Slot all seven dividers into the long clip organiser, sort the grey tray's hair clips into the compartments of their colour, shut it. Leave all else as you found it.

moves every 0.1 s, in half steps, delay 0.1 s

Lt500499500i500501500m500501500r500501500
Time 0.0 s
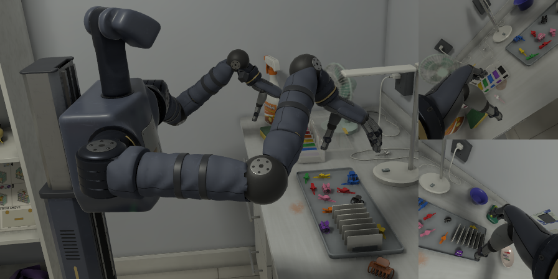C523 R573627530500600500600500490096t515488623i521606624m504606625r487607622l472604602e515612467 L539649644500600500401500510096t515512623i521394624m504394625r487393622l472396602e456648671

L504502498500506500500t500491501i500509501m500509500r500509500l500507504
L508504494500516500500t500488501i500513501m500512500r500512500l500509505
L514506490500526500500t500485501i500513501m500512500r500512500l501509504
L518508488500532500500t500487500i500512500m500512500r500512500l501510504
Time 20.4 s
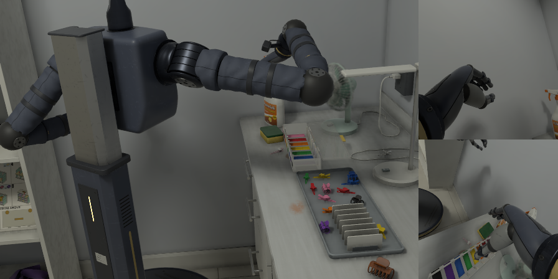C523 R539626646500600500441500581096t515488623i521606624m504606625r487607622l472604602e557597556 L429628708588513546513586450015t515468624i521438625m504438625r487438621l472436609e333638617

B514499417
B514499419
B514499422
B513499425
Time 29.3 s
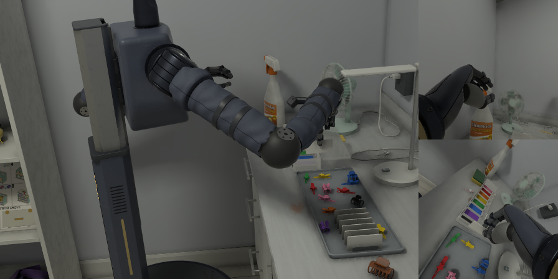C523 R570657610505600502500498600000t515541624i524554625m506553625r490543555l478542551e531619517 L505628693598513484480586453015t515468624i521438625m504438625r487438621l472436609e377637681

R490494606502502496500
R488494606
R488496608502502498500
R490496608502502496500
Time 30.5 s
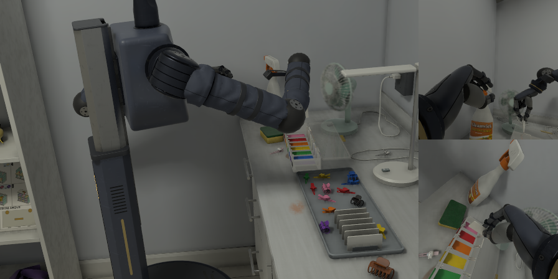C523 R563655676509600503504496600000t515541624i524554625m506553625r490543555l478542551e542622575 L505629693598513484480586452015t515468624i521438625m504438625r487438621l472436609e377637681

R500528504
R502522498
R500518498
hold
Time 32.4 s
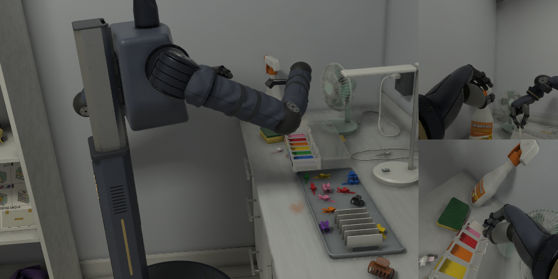C523 R564662679509599505498495600000t515541624i524554625m506553625r490543555l478542551e540625577 L505628693598513484480586453015t515468624i521438625m504438625r487438621l472436609e377637681

R500508500
R500508500
R500508500500500502500
R498506500
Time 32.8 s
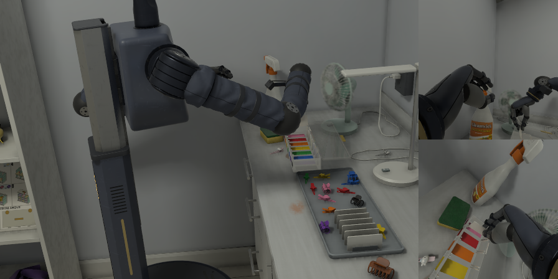C523 R564664679509599505498496600000t515541624i523554625m506553625r490543555l478542551e540625577 L505628693598513484480586453015t515468624i521438625m504438625r487438621l472436609e377637681

R498504500500500504500
R500504500500500506500
R502506500500500506500
R502506500500500504500
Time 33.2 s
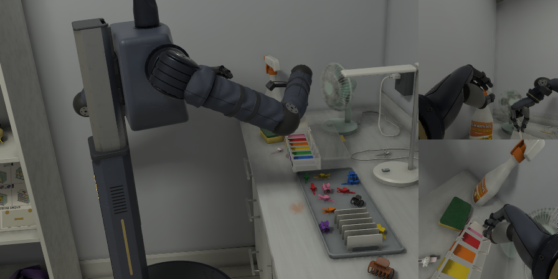C523 R563665679506600505498496600000t515541624i523554625m506553625r490543555l478542551e539626578 L505628693598513484480586453015t515468624i521438625m504438625r487438621l472436609e377637681

R502506500502500504500
hold
R500500498500500500500
hold
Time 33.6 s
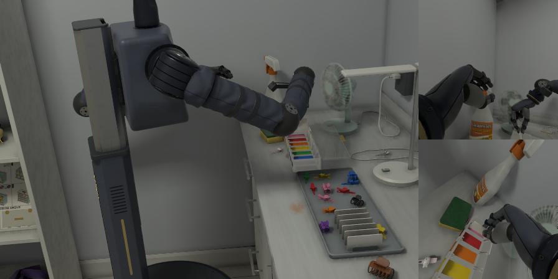C523 R564666679503600505498495600000t515541624i523554625m506553625r490543555l478542551e539626578 L505628693598513484480586453015t515468624i521438625m504438625r487438621l472436609e377637681

R500500500
R502506500500500504500
R502512502500500508500
R502520502500500508500
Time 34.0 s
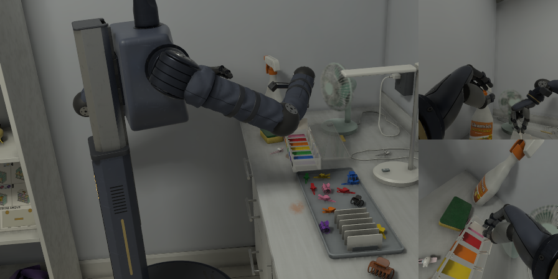C523 R564667679502600505498495600000t515541624i523554625m506553625r490543555l478542551e539626578 L505628693598513484480586453015t515468624i521438625m504438625r487438621l472436609e377637681

R502526500
R502528498500500502500
R500526500
R500520500
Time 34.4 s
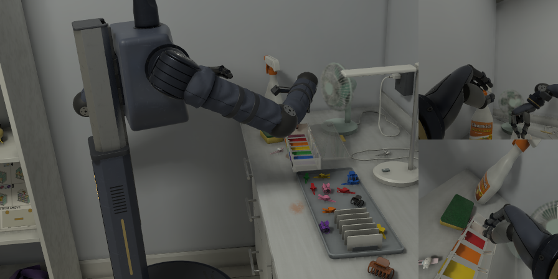C523 R564672679498600505498495600000t515540624i523554625m506553625r490543555l478542551e538628579 L505628693598513484480586453015t515468624i521438625m504438625r487438621l472436609e377637681

R500514500
R500508500
hold
hold
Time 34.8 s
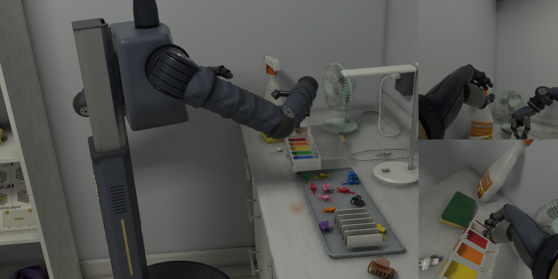C523 R564675679498600505498495600000t515540624i523554625m506553625r490543555l478542551e537629580 L505628693598513484480586453015t515468624i521438625m504438625r487438621l472436609e377637681

R500502500t500508497i500496498m500497498
R500498500t500503499i500499499m500499499
R500492500t500499500i500501500m500501500
R500482500t500498500i499502500m500502500
R500464498t500497500i500503500m500503500
R500452490t500496500i500504500m500504500
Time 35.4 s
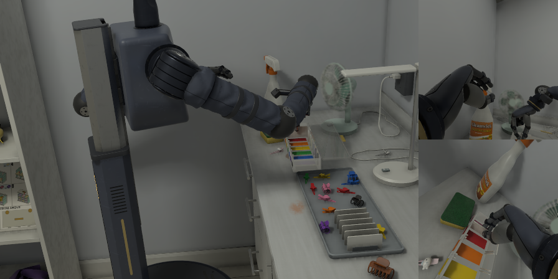C523 R564673679498600505498495600001t515538625i523555625m506555625r490543555l478542551e537628580 L505629693598513484480586453015t515468624i521438625m504438625r487438621l472436609e377637681

R503456460t500496500r500499502l500499501e519484458
R509470426m500502500r500498506l501497503
R510486404498500500500i501500500r500499504l500499504
R508494396i501500500r500497504l500499503
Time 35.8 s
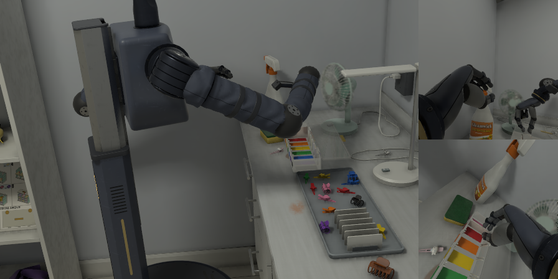C523 R565664671499600505498495600009t514534625i523559625m506558625r490542558l478540552e540626571 L505628693598513484480586452015t515468624i521438625m504438625r487438621l472436609e377637681

R508498394r500498504l501500505
R508500394498498502500
R510500394r500500502l501500504
R510500394r500500502
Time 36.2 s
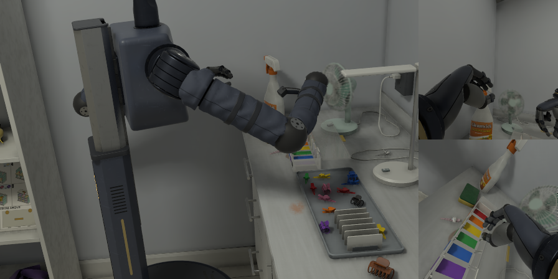C523 R567663648499600504498496600010t514534624i524559625m506559625r490539564l479539558e539627550 L505628693598513484480586453015t515468624i521438625m504438625r487438621l472436609e377637681

R510498394498500500500
R510498396r500501501
R510498396498500500500
R508500396
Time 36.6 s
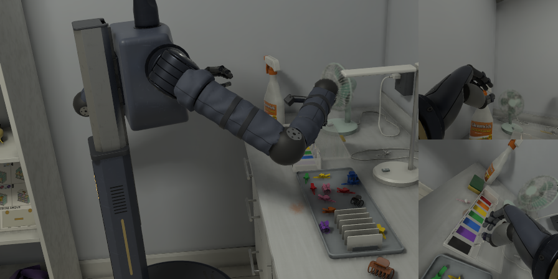C523 R569663625499600504498496600010t514534624i524559625m506559625r490540565l479539560e535626531 L505628693598513484480586453015t515468624i521438625m504438625r487438621l472436609e377637681

R508500394e471472424
R510500394498500500500
R510500396
R510498396498498502500
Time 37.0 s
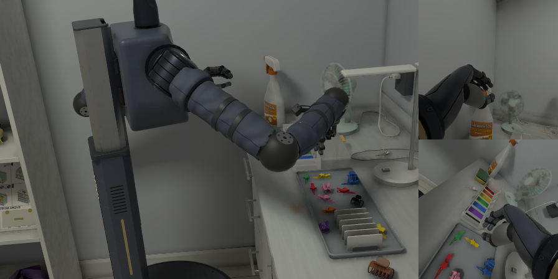C523 R571663602500600503498497600010t514534624i524559625m506559625r490540566l479539560e527620514 L505628693598513484480586453015t515468624i521438625m504438625r487438621l472436609e377638681

R510498396
R510498394498500500500
R508500394
R508500394496500500500
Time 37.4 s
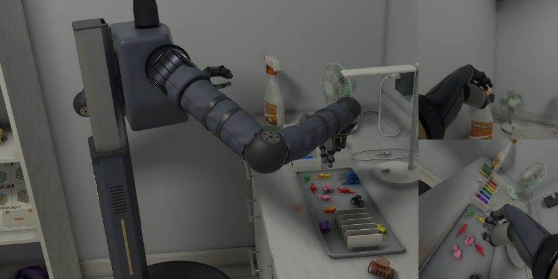C523 R573662580500600502497498600010t514534624i524559625m506559625r490540566l479539560e519614502 L505628693598513484480586453015t515468624i521438625m504438625r487438621l472436609e377637681

R510500396
R510498396
R510498396
R510500400498500500500
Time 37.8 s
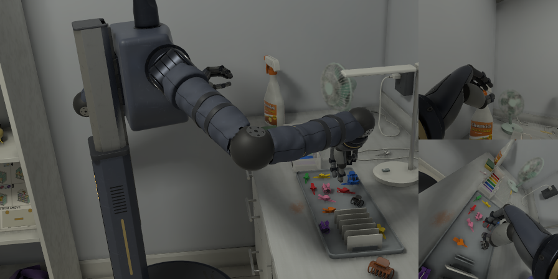C523 R575662557500600500497500600010t514534624i524559625m506559625r490540566l479539560e512607493 L505628693598513484480586453015t515468624i521438625m504438625r487438621l472436609e377637681

R507506416
R505514434e490482490
R503526460
R504532480
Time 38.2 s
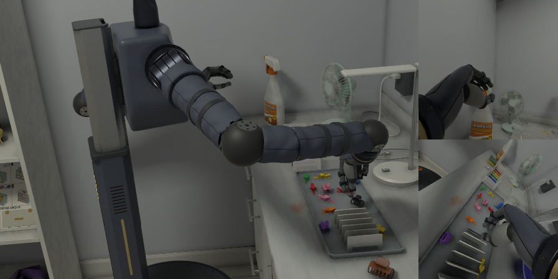C523 R576664538500600500497500600010t514534624i524559625m506559625r490540566l479539560e508602490 L505628693598513484480586453015t515468624i521438625m504438625r487438621l472436609e377637681

R500524494
R500508498
hold
hold
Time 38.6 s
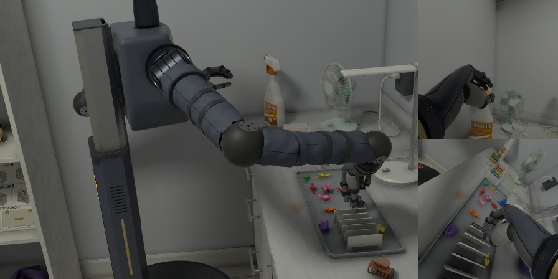C523 R577668535500600500497500600010t514534625i524559625m506559625r490540566l479539560e508603490 L506628693598513484480586453015t515468624i521438625m504438625r487438621l472436609e377637681

hold
hold
R500516502
R498532502
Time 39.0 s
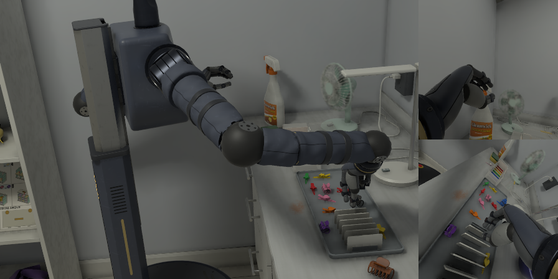C523 R577668536500600500497500600010t514534625i524559625m506559625r490540566l479539560e508603490 L505628693598513484480586453015t515468624i521438625m504438625r487438621l472436609e377637681

R498536500
R500526500
R500514500
hold
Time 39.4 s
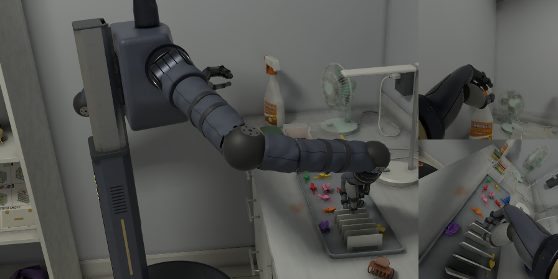C523 R577675536499600500497500600010t514534625i524559625m506559625r490540566l479539560e508606491 L505628693598513484480586453015t515468624i521438625m504438625r487438621l472436609e377637681

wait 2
Rt501506500i500496500m501496500
hold
Rt500506500i500496500m500496500
Rt500505500i500496500m500495500
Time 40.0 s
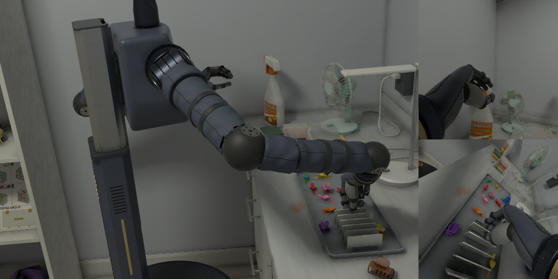C523 R577675536500600500497500600003t515538625i524556625m507556625r490540566l479539560e508607491 L505628693598513484480586453015t515468624i521438625m504438625r487438621l472436609e377637681

Rt500501500i500496500
Rt500504499i499499500m500499500
Rt501509497i499499499m499499498r500500499l500500499
Rt501514495i499497498m499497497r500500497l500500497
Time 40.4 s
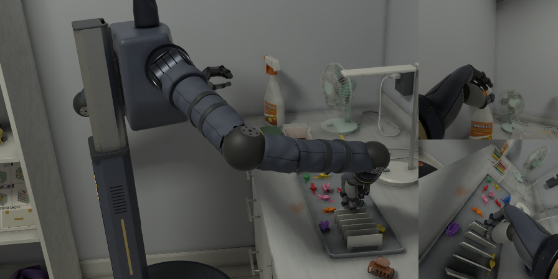C523 R577675536500600500497500600000t515539625i524553626m507553626r490540566l479539560e508607491 L505628693598513484480586453015t515468624i521438625m504438625r487438621l472436609e377637681

R500494500t501513495i499495498m499495497
R500480500m500494497r500500497l501500497
R500464500t501511496r500500497
R500454500l501500498
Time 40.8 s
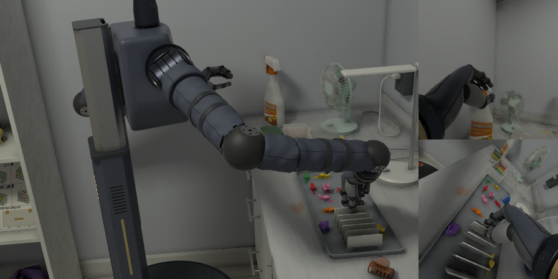C523 R577673536500600500497500600000t515542624i524555625m506555625r491540562l479539557e508606491 L505628693598513484480586453015t515468624i521438625m504438625r487438621l472436609e377637681

R498446510r500500497l500500498
R497442532
R495452558500500498500r499501497l500500498
R491474584
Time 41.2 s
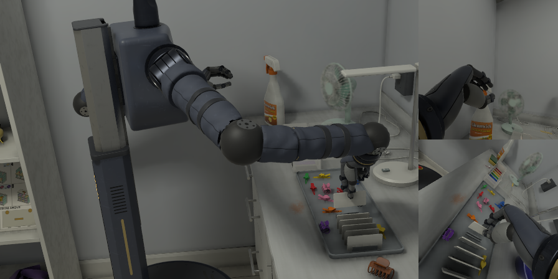C523 R576662539500600500497500600000t515542624i524554625m507555625r491540559l479540554e508602490 L505628693598513484480586453015t515468624i521438625m504438625r487438621l472436609e377637681

R490490602502500498500
R488496606r500501499l500501499
R488496606502500498500e530526528
R488496606502500498500e533526531
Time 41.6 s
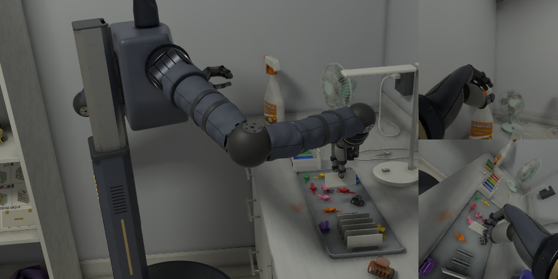C523 R574658559501600500497500600000t515542624i524554625m507555625r490541557l479540552e512606493 L505628693598513484480586453015t515468624i521438625m504438625r487438621l472436609e377637681

R490494606502500498500r500501499l500501499
R490494606502502498500
R490496606502502496500
R488496606
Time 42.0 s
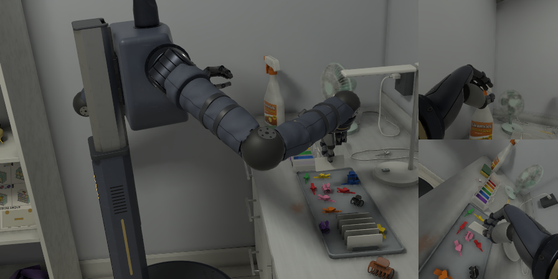C523 R572658582502600501498499600000t515542624i524554625m507555625r490542556l478541551e519612501 L505628693598513484480586453015t515468624i521438625m504438625r487438621l472436609e377637681

R488494604502500498500
R490494604502500498500
R488496606502500498500
R488496606502500498500
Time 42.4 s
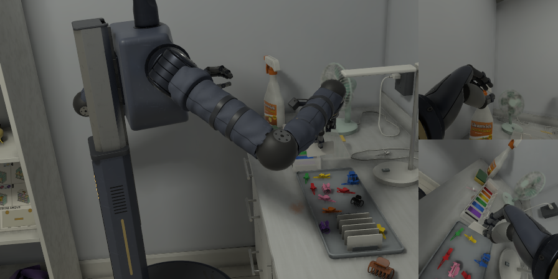C523 R570657605504600502498499600000t515542624i524555625m507555625r490542556l478541551e528619515 L505628693598513484480586453015t515468624i521438625m504438625r487438621l472436609e377637681

R488494604502500496500e537514573
R488494604e535510577
R490494606502502498500e529510584
R490496606504502498500
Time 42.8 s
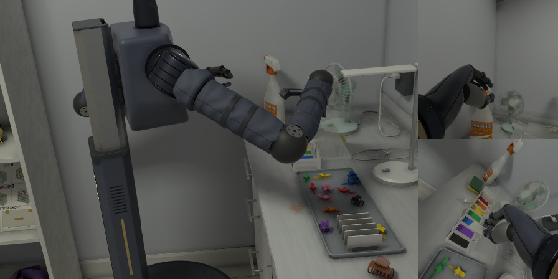C523 R567656627506600502498498600000t515542624i524555625m507555625r490542556l478541551e537623531 L505629693598513484480586453015t515468624i521438625m504438625r487438621l472436609e377638681

R490494604
R488496604502500496500
R488494604
R488496600
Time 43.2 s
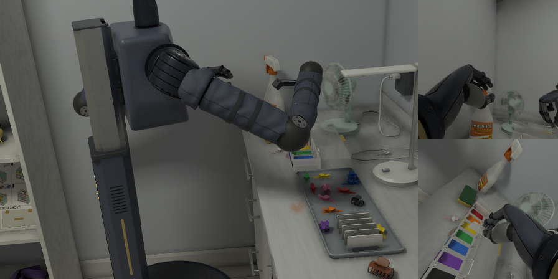C523 R565655650507600504499496600000t515542624i524555625m507555625r490542556l478541551e541624551 L505628693598513484480586453015t515468624i521438625m504438625r487438621l472436609e377637681

R491504582502500498500
R493522554
R496530526
R500528508i499494497r499501500
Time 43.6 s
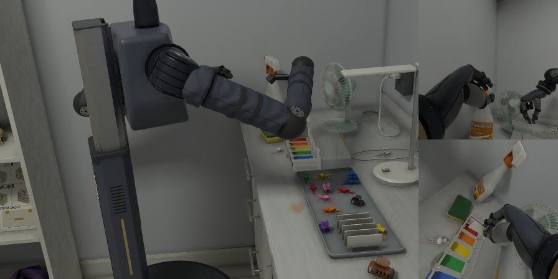C523 R563656668508600504498496600000t515542624i524555625m507555625r490542556l478541551e542624567 L505629693598513484480586452015t515468624i521438625m504438625r487438621l472436609e377637681

R500522500
R500520500
R500514500
R500506500500500498500
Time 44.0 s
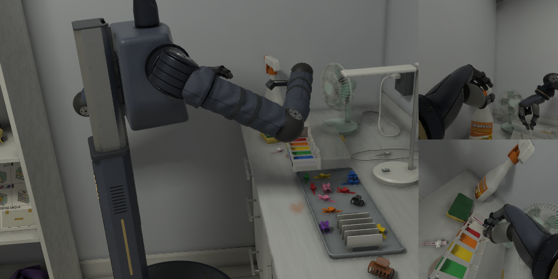C523 R563661669508600504499496600000t515542624i524554625m507555625r490543556l478541551e540626568 L505628693598513484480586453015t515468624i521438625m504438625r487438621l472436609e377637681

hold
hold
hold
hold
R498500500500506500500
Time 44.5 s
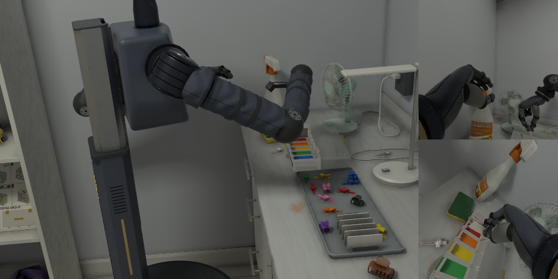C523 R563662669509599504499496600000t515542624i524554625m507555625r489543556l478541551e540627568 L505628693598513484480586453015t515468624i521438625m504438625r487438621l472436609e377637681

R498498498500510500500
R498498498500508500500
hold
hold
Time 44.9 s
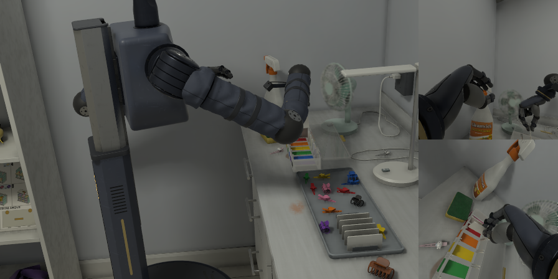C523 R563662669509599504504496600000t515542624i524554625m507555625r489543556l478541551e540627567 L505628693598513484480586453015t515468624i521438625m504438625r487438621l472436609e377637681

hold
R500500500
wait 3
R500502502
R500504502
R500506500
R500508500
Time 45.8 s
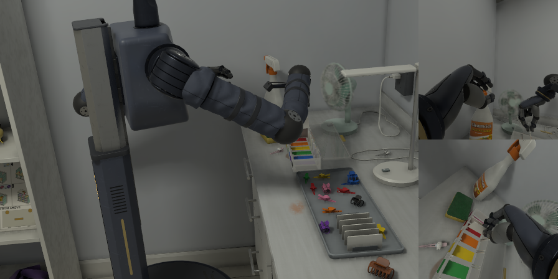C523 R563663669509599504504496600000t515542624i524554625m507555625r489543556l478541551e540627568 L505628693598513484480586453015t515468624i521438625m504438625r487438621l472436609e377637681

R502510500
R500508500t502510496m499493497
R498506500500500502500
R498504500500500504500
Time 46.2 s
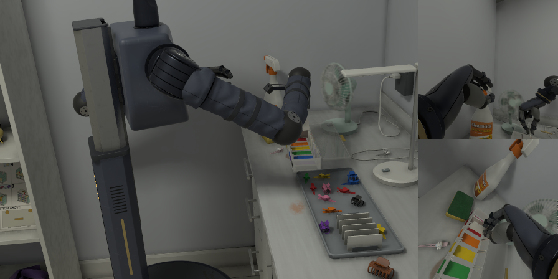C523 R563664669509600504504496600000t515541624i524554625m507554625r489543556l478541551e539628568 L505628693598513484480586453015t515468624i521438625m504438625r487438621l472436609e377637681

R502504500500500504500
R502506500500500504500
R502506500500500506500
R502506500
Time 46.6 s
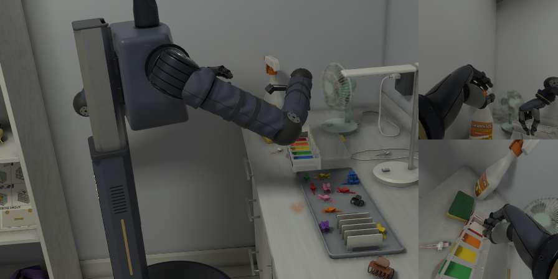C523 R563666669506600504504496600000t515541624i524554625m507554625r489543556l478541551e539629568 L505628693598513484480586453015t515468624i521438625m504438625r487438621l472436609e377637681

hold
hold
hold
R502508498504500506500
R506516498506498512500
